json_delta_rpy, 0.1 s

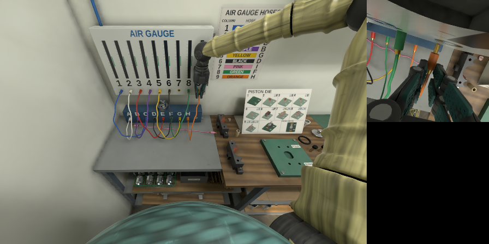R 778 -238 1137, 5 -1 -100, -18 -98 0, 14. Base. Camera 131 -17 1564, 70 -14 -70, -19 -98 0

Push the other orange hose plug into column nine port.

{"arm": {"position": {"x": 2.4, "y": -0.8, "z": -0.3}, "grip": 0.00}}
